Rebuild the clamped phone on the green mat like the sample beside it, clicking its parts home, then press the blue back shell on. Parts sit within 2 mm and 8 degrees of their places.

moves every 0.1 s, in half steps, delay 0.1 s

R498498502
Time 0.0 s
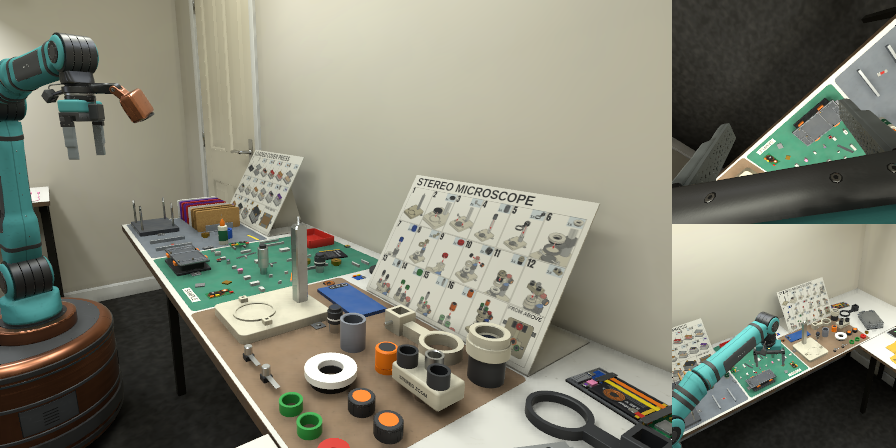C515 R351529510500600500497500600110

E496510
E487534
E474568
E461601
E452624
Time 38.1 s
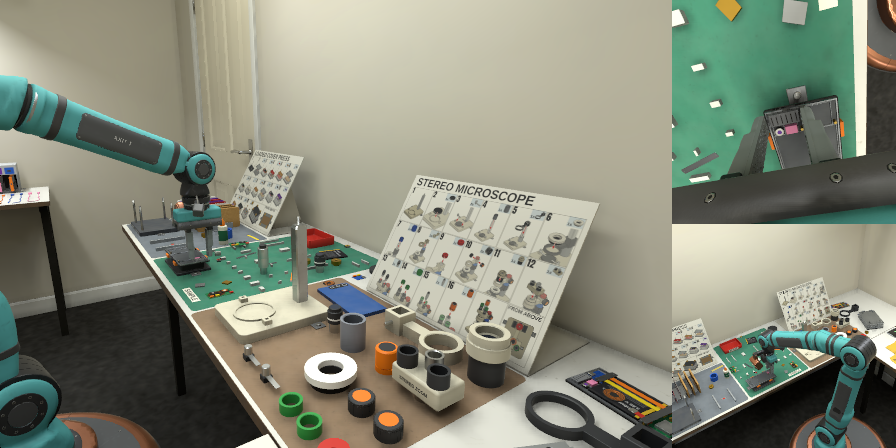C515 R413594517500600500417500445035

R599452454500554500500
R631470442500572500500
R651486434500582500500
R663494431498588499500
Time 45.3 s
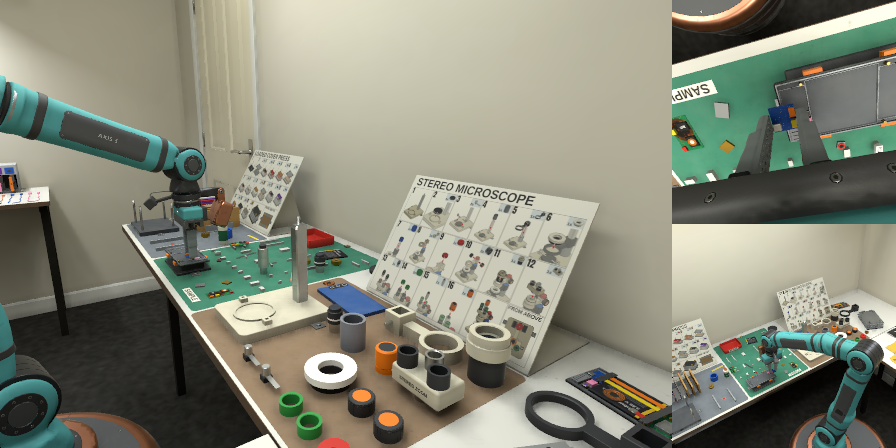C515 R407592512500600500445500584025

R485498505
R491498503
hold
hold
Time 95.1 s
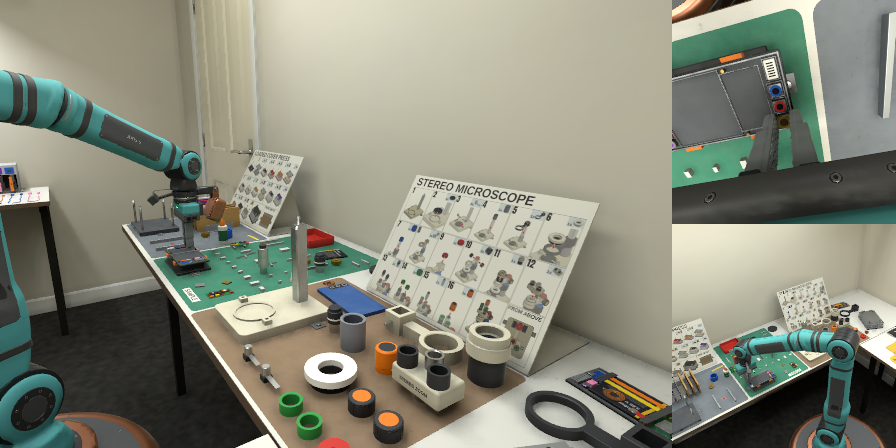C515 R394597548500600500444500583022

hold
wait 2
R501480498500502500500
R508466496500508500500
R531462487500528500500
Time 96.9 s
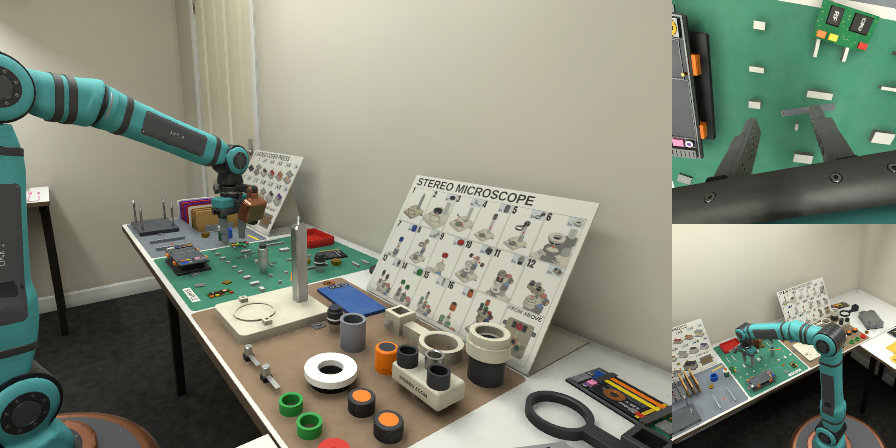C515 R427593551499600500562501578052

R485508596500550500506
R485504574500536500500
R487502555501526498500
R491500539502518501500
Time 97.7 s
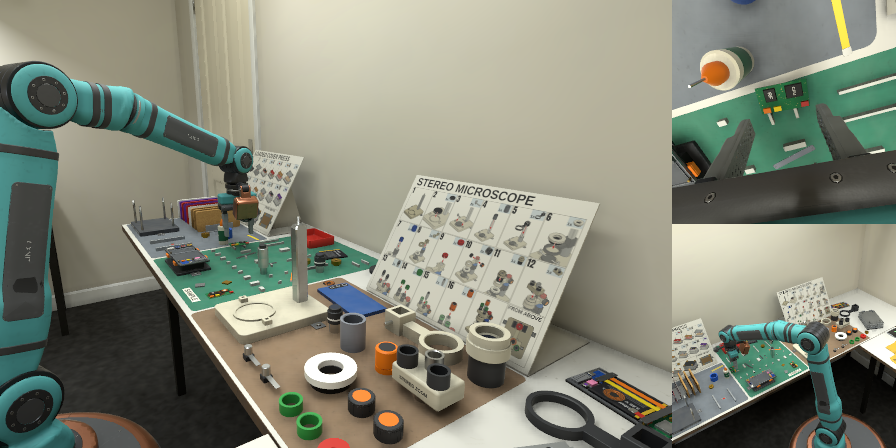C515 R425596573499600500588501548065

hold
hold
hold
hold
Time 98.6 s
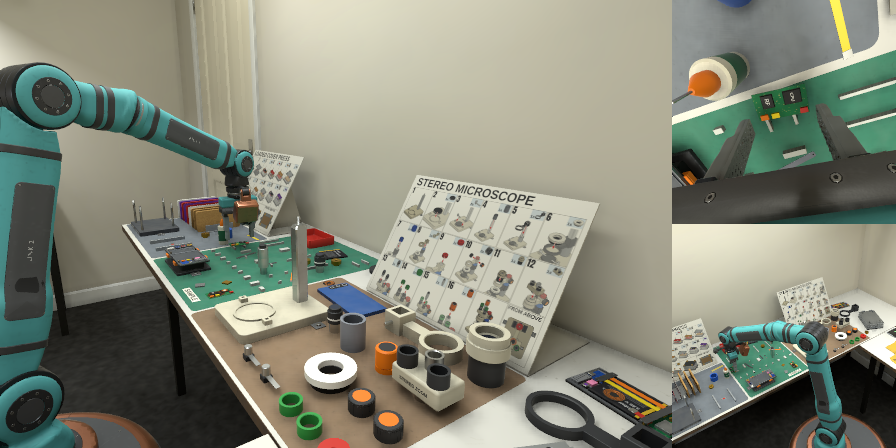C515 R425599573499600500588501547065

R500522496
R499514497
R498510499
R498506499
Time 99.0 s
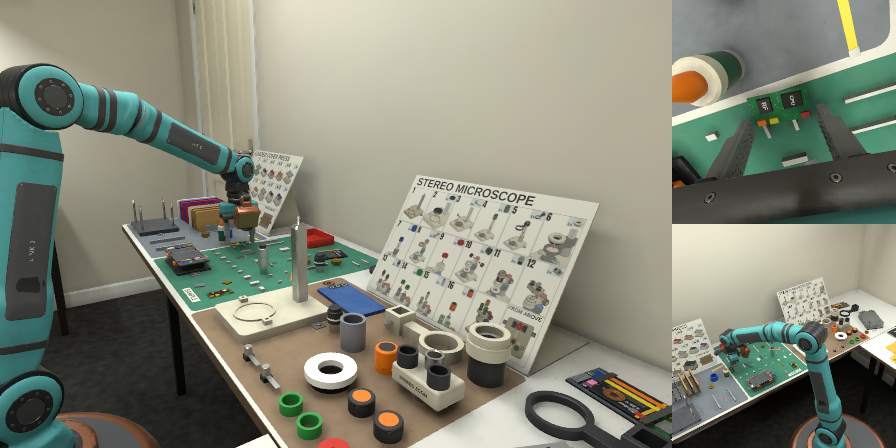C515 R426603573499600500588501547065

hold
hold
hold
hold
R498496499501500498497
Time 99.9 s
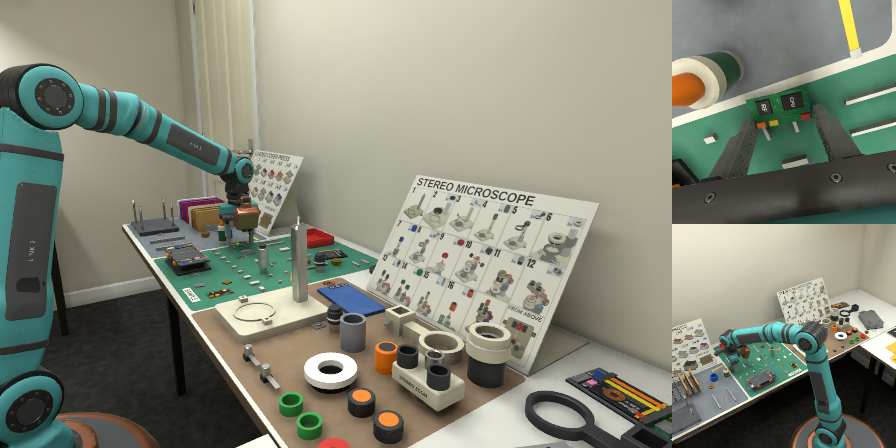C515 R426603573499600500588501547060

hold
R498498499500500500497
hold
R498498499500500500497
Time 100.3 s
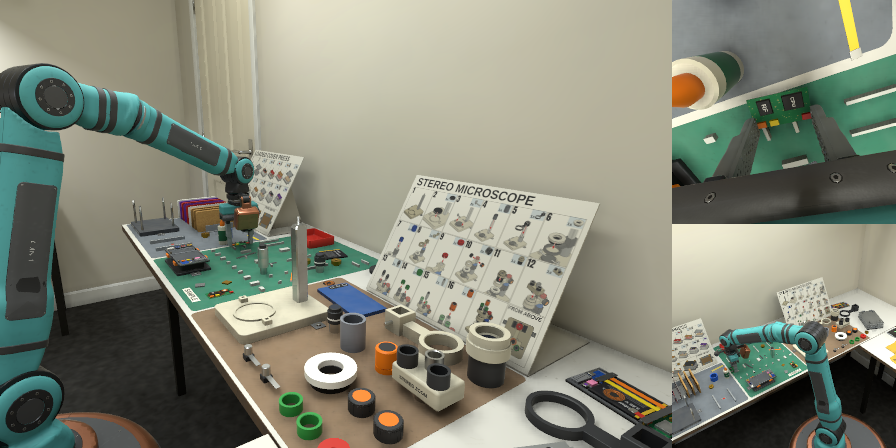C515 R426603573499600500588501547054

hold
R499488497
R497468496
R488446485
R468428463500498500500
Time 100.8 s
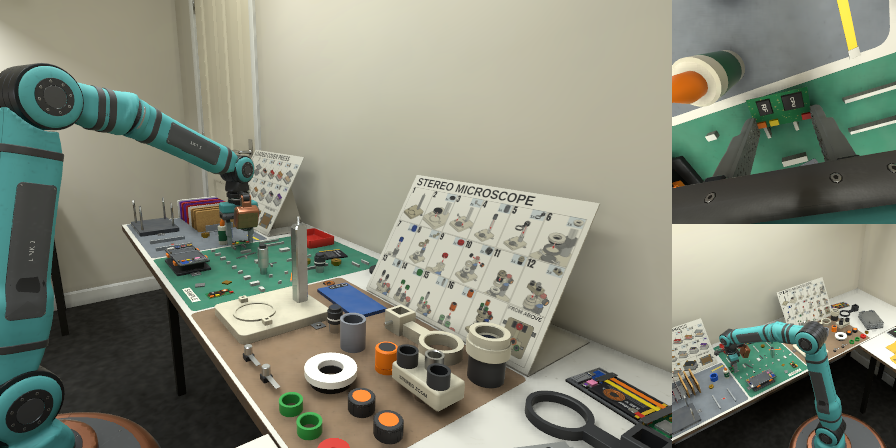C515 R426602573499600500588501547054

R440432430500494500500
R412452397500492500500
R395474375500490500500
R388490369500490500500
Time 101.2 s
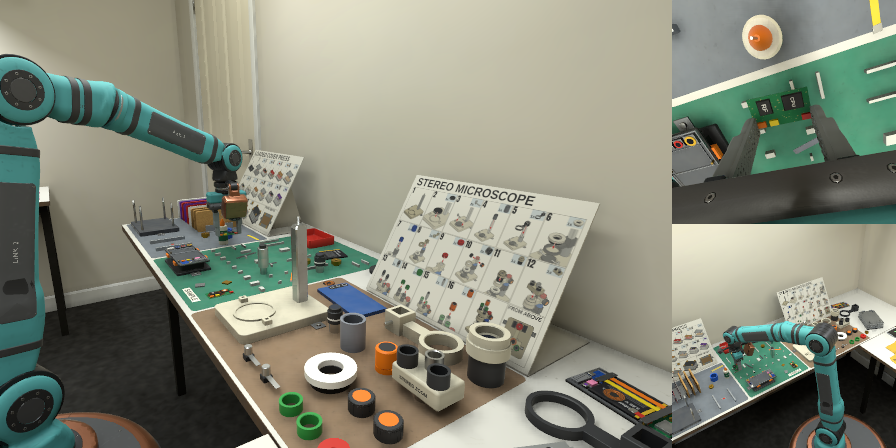C515 R417593562499600500587501549054

R397498379500490500500
R412500397500490500500
R430500418
R449500438499494502500
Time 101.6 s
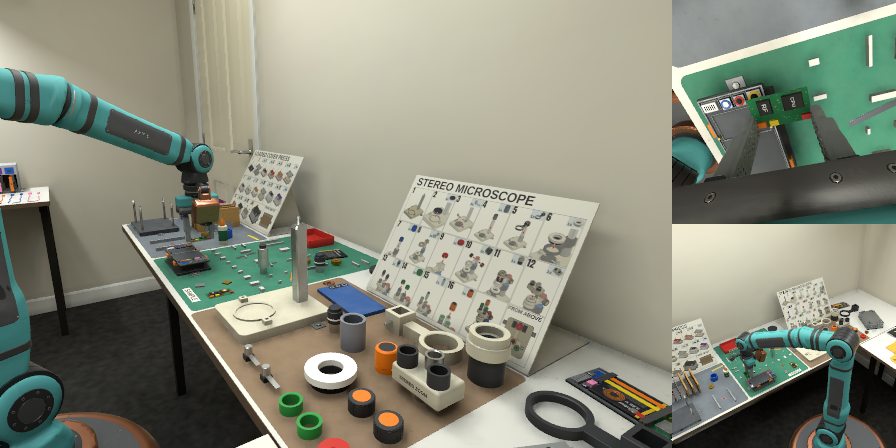C515 R402592545500600500584500554054

R463498455
R473498468
R479498477500498500500
R485498483
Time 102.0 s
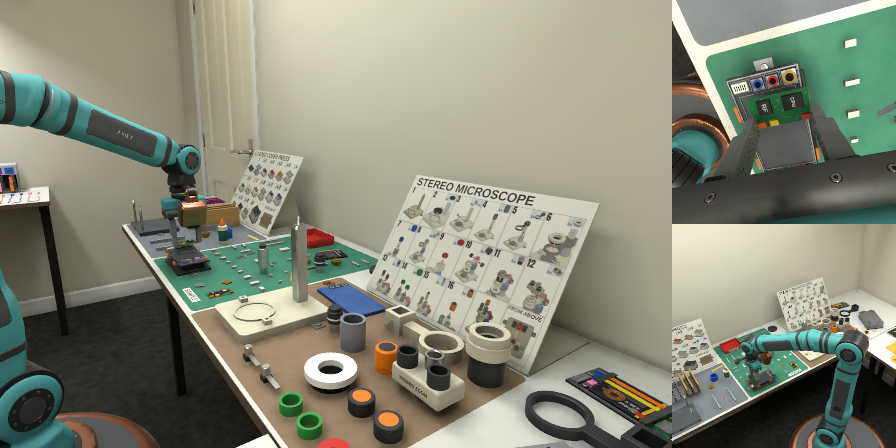C515 R396592538499600500583501555054

R492498487
R496498492
hold
hold
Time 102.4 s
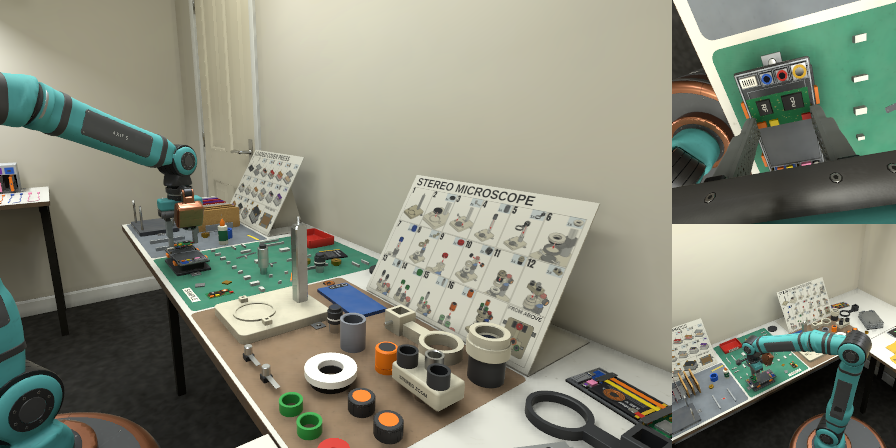C515 R395592536499600500583500556054

hold
R498506499500500500490
R498512499500500500490
R498518499500500500490
R498516499
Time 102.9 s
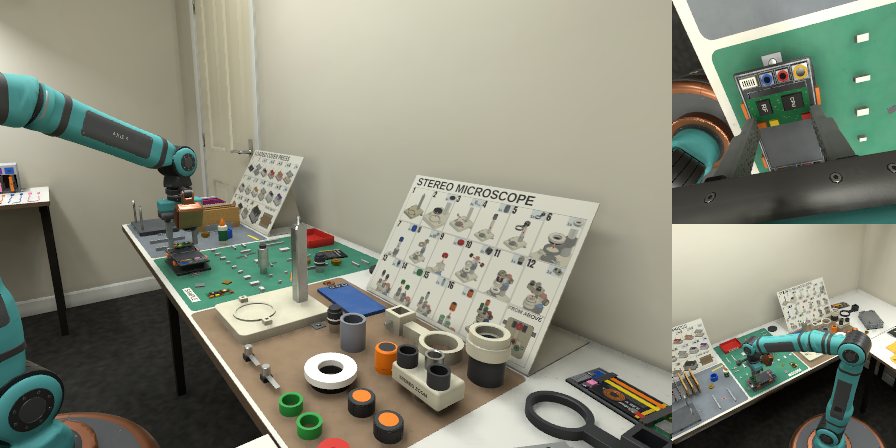C515 R394593536499600500583501556054

R498514499
R498510499
hold
R499502497500500500510
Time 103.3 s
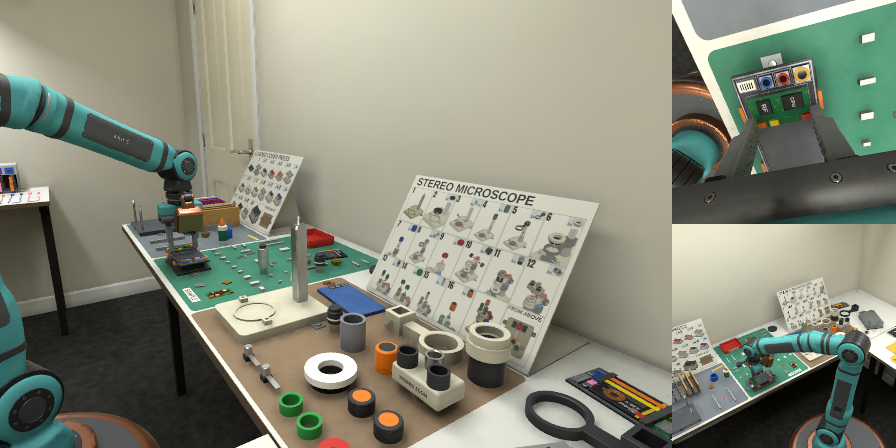C515 R394596536499600500583501556054

R499500497500500500505
hold
hold
hold
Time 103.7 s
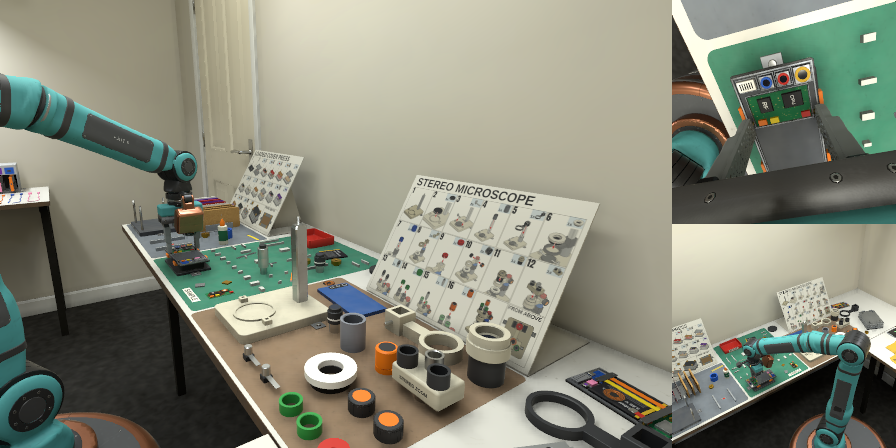C515 R394596536499600500583501556063

hold
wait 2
R503482499
R513470502500502500500
R550468507500504500500
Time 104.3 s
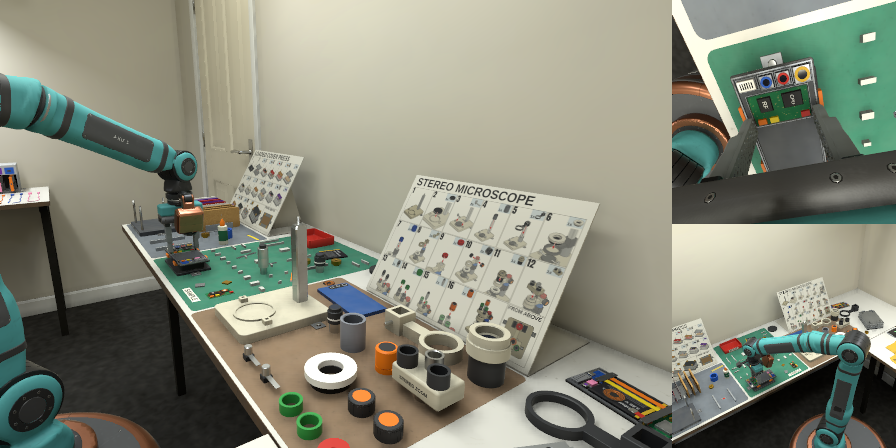C515 R394595536499600500583501556059

R592480513500506500503
R633494521500508500500
R658500524500510500500
R673504527500512500500
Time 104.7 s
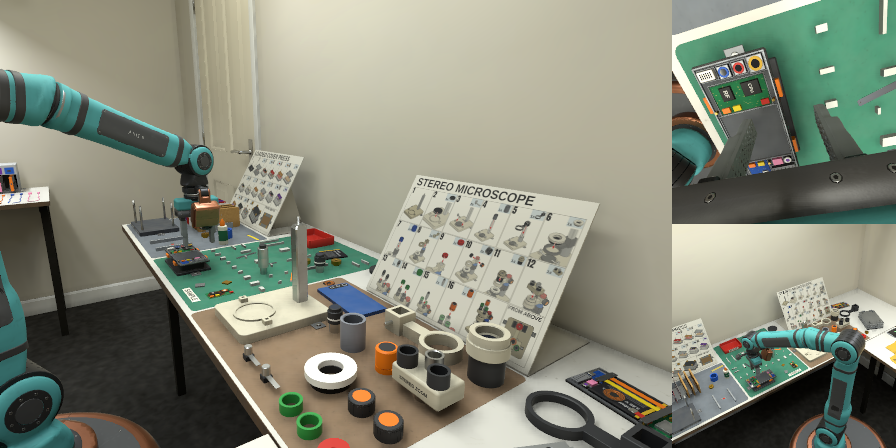C515 R408593538499600500585501553062

R679504526501512498504
R682506527501512498500
R683506526499510497503
R681506527499512497500
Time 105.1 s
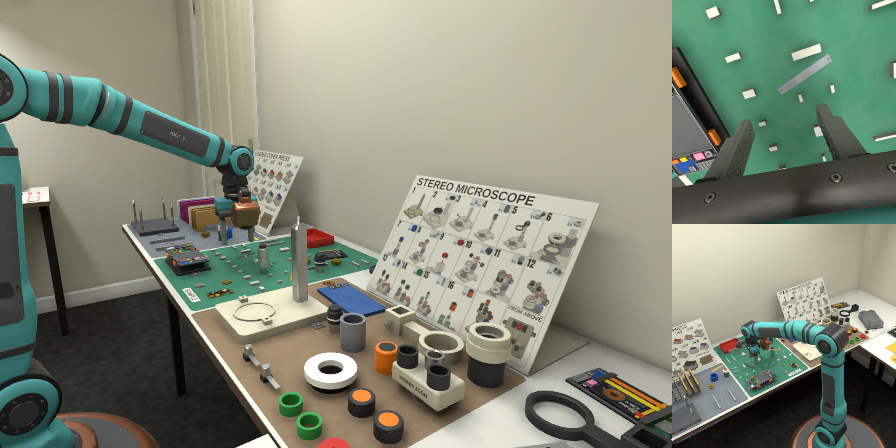C515 R435593543499600500588501548069

R683506527499510497500
R682506527501512498500
R681506528501512498505
R673504528501512498500
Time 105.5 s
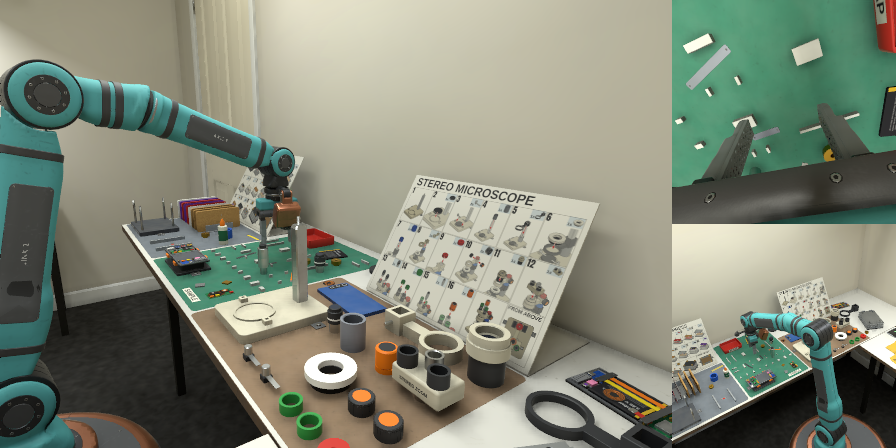C515 R462595547499600500590501543074

R660504526501510498500
R635502521499508497500
R610502517499506497505
R582500512
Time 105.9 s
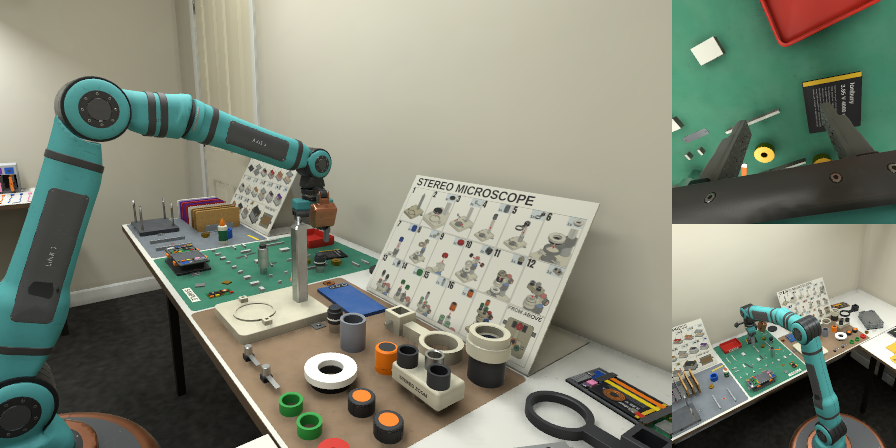C515 R487596551499600500593501538079

R559500509501504498500
R541498506
R531498504
R520498504500502500500
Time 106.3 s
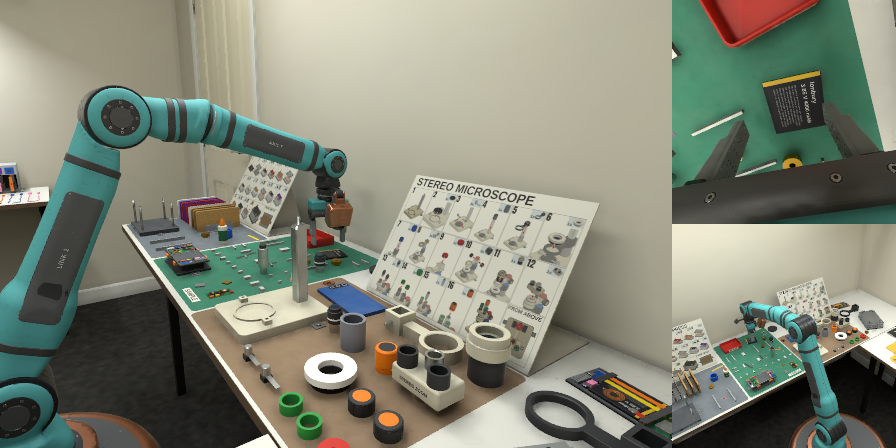C515 R496596552499600500593501536079

R514498503
hold
R503498499
hold
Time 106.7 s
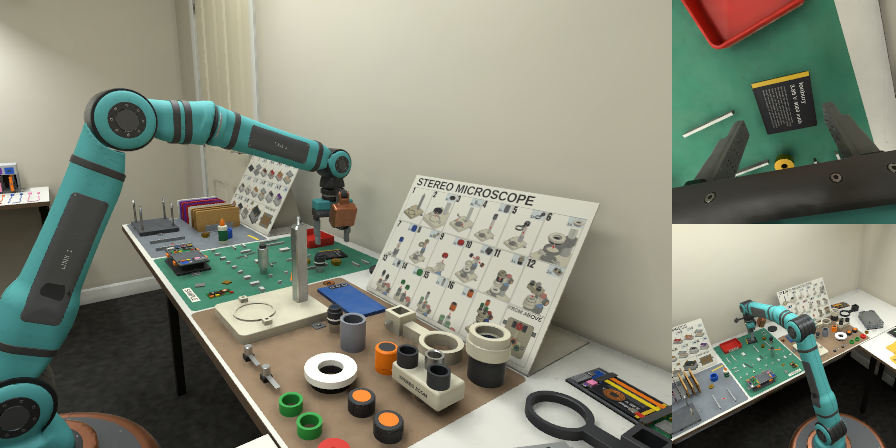C515 R499596553499600500594501535079

hold
R498496499
hold
hold
R496496500
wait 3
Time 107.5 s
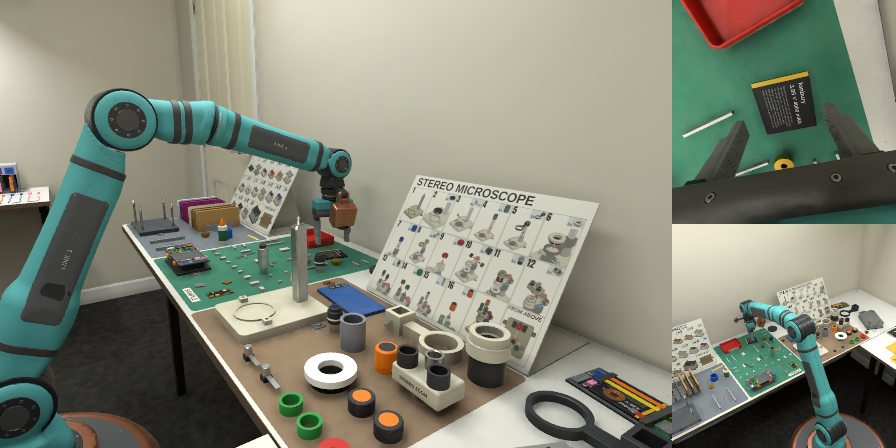C515 R499596553499600500594501535079

R499496497
hold
R499498497
R500512500
R500526500
R500536500
R500536500
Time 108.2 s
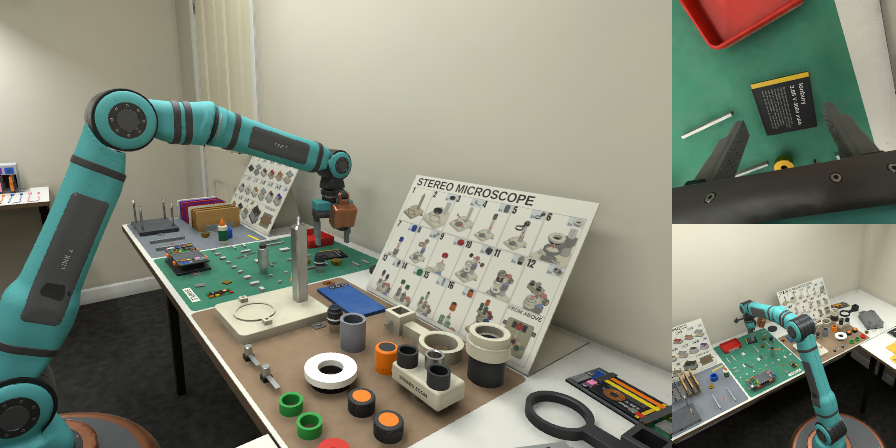C515 R499598553499600500594501535079

R498530499
R498524499
R498518499
R498512499
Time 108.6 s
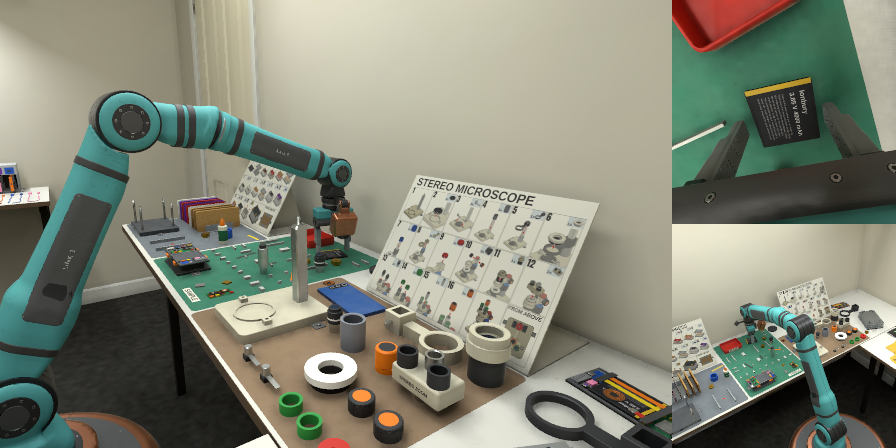C515 R499603553499600500594501535079

R498506499
hold
hold
hold
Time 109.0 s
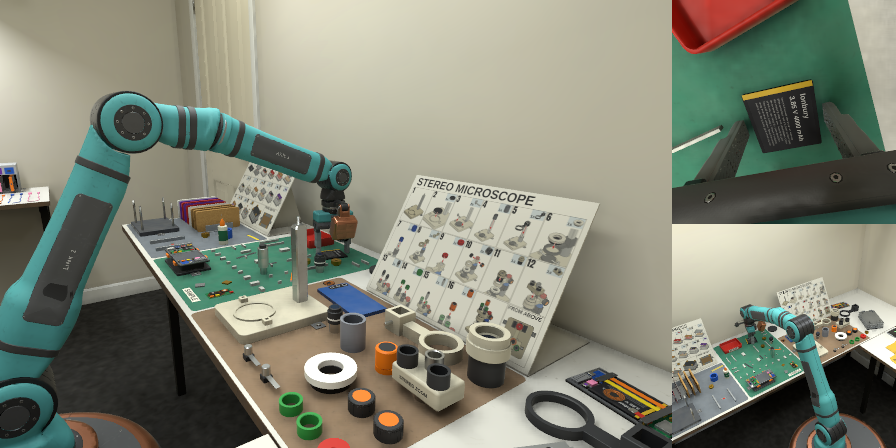C515 R499605553499600500594501535079

R498496499500500500497
hold
R498496499500500500497
hold
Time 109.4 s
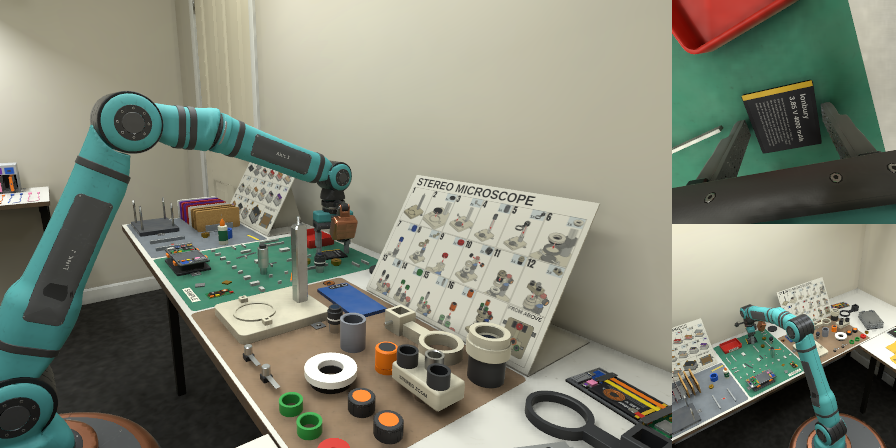C515 R499605553499600500594501535076

R499498497500500500497
hold
R499498497500500500497
hold
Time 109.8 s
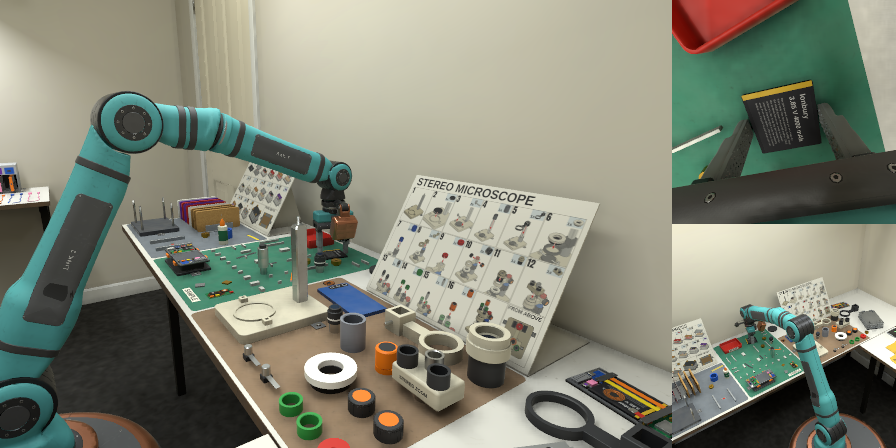C515 R499605553499600500594501535070

R498496499501500498497
hold
R498494499
R498478499
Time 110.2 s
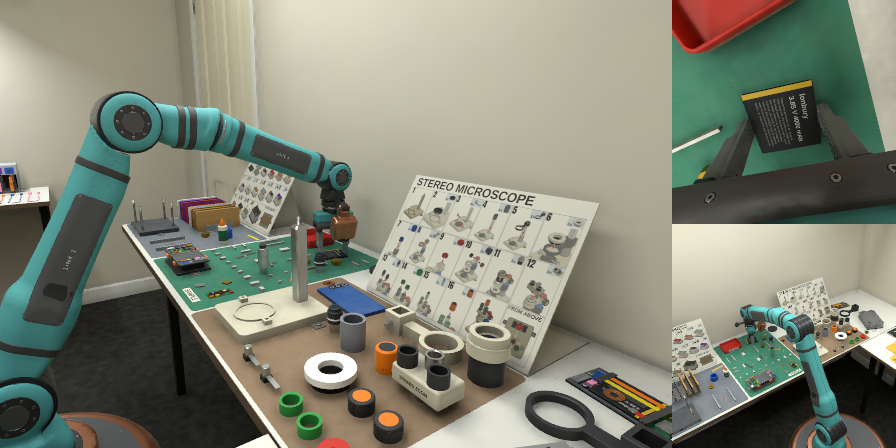C515 R499605553499600500594501535067

R494456498
R473428492500498500500
R444412483
R401424473500494500500
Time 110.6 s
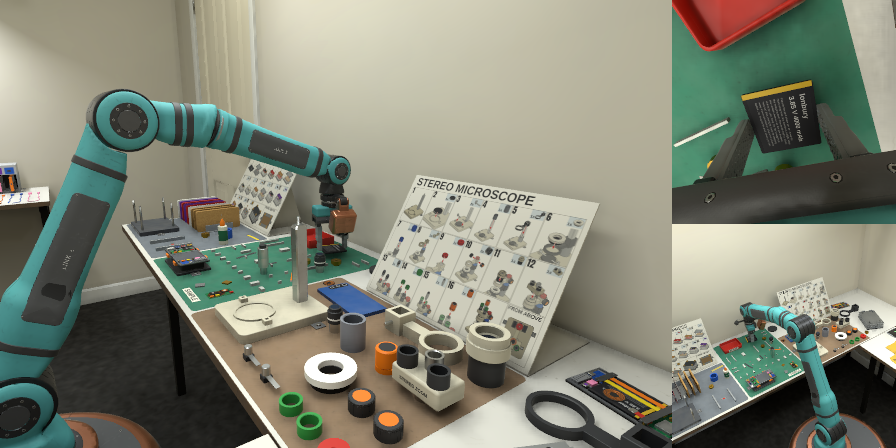C515 R498599553500600500593501536067

R362450462500492500500
R337476455500488500500
R323490452500488500500
R319496450500488500500
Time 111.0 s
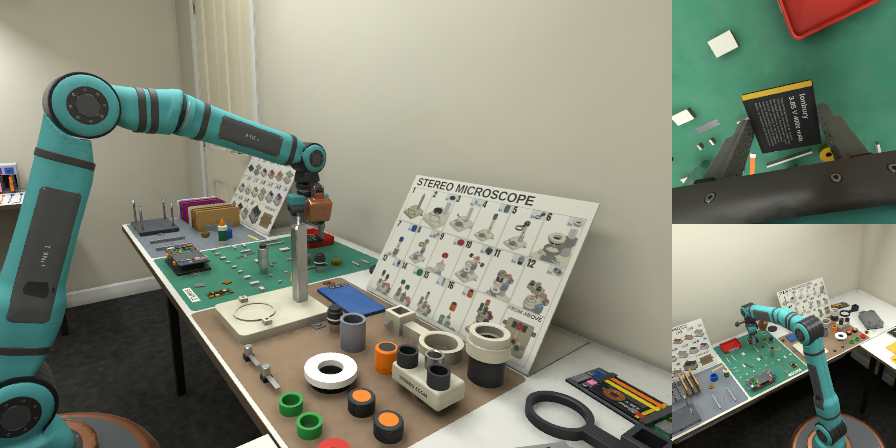C515 R478592548500600500592500540067

R319496450499488502500
R317496448499488502500
R318496450501488503500
R318498449502488501500
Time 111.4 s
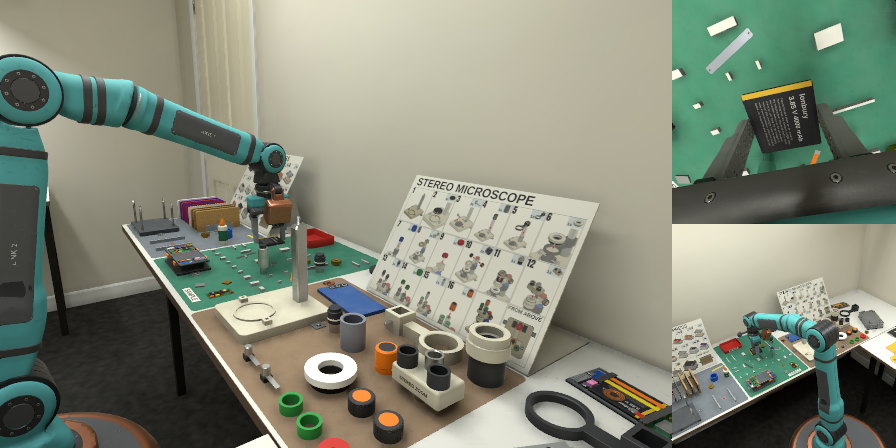C515 R451591540500600500589500546067

R318498450502488501500
R323498452500488500500
R333498454499488502500
R357498459499490502500
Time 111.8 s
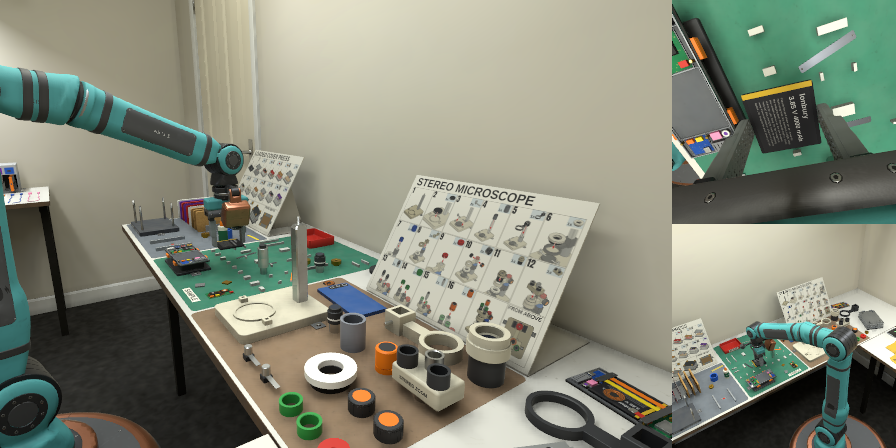C515 R424591533500600500586500551067

R384498468499492502500
R414498475
R435498482499496502500
R454498487
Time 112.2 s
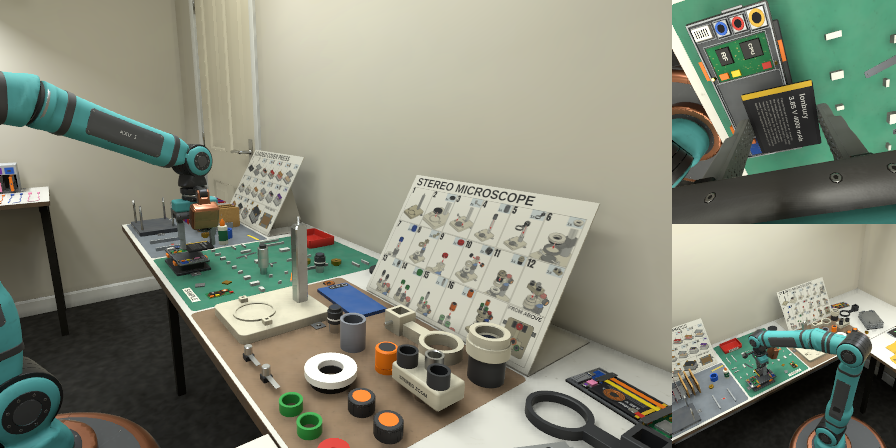C515 R406592528500600500584500554067

R466496490
R477496492502498501500
R483496496
hold
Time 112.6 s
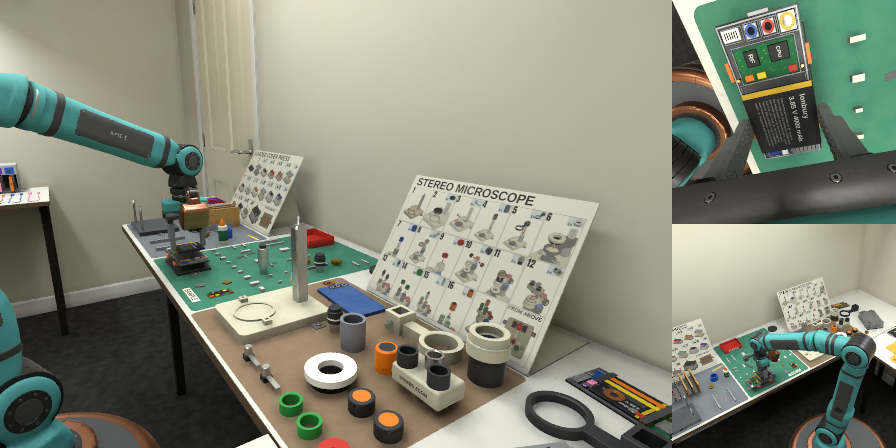C515 R401591527499600500583501555067

R494498498
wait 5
R499498497
R502498497
hold
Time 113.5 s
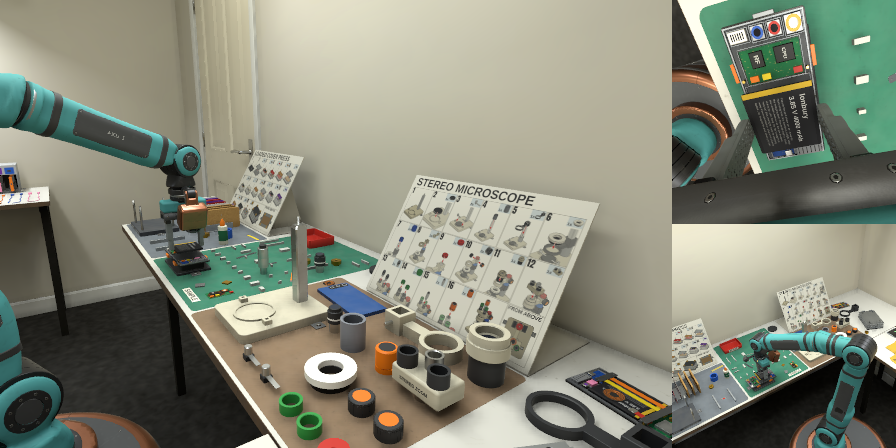C515 R400592527499600500583501556067

hold
R498498499
R498498499
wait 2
R498508499500500500490
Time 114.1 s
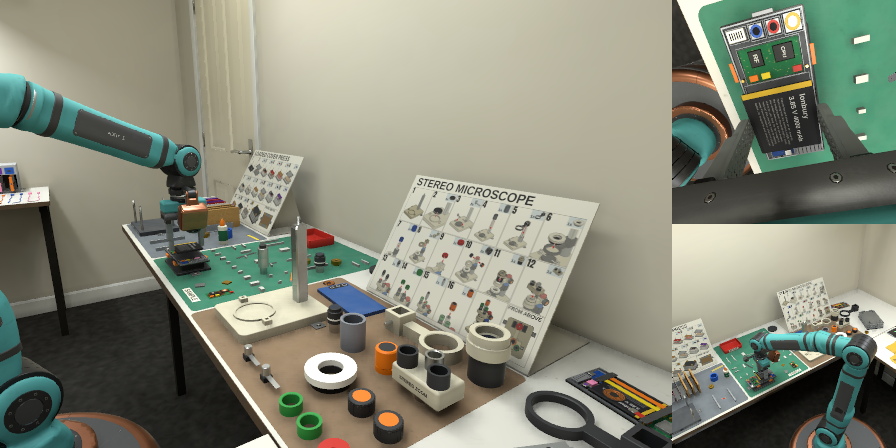C515 R400592527499600500583501556067

R498520499500500500490
R498526499500500500490
R498526499
R497520498
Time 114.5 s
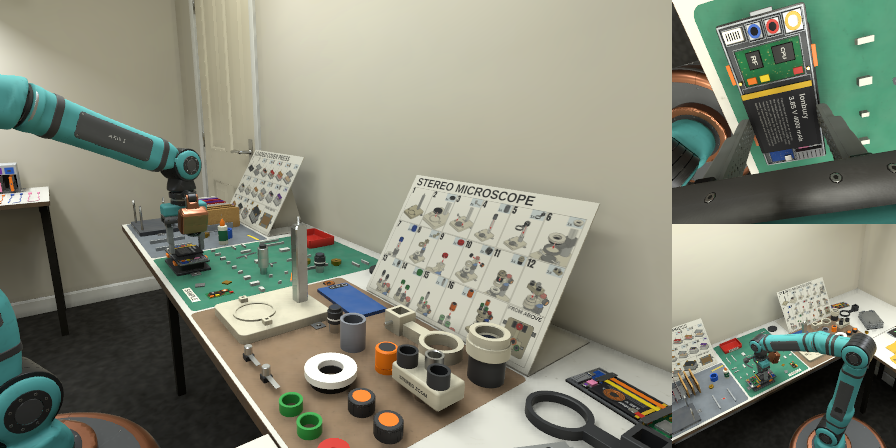C515 R400595527499600500583501556067

R498514499
hold
R498502499500500500510
R499500497500500500504
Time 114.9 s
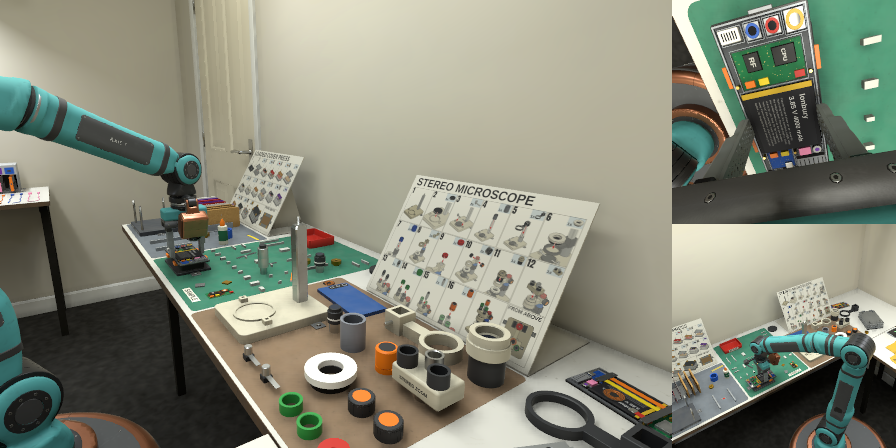C515 R400597527499600500583501556067

hold
hold
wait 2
R501480496
R506466487500504500500
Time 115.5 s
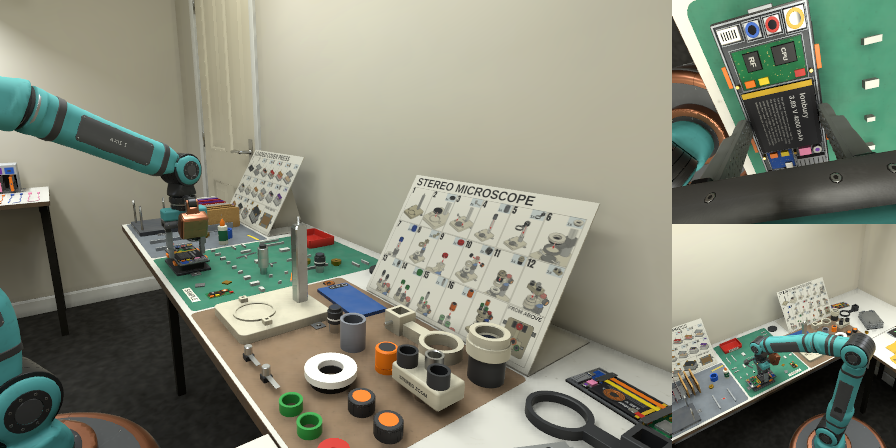C515 R400597527499600500583501556071

R524466453500514500500
R545480415500524500487
R562496381500534500500
R571506365500538500484
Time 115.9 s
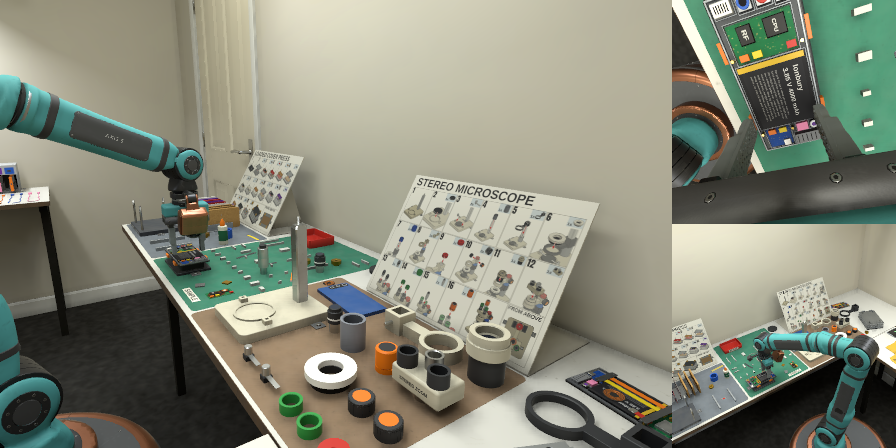C515 R404593520499600500587501550058

R566508374498536499500
R556508391498532499486
R543506418499524497500
R532506437499518497500
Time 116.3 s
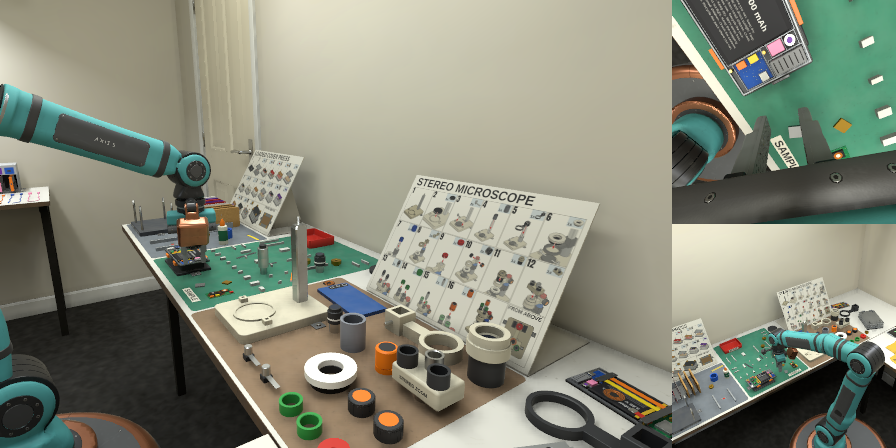C515 R414594501499600501594501533030

R521504454499512497500
R516502467498510499500
R511500476
R509500484
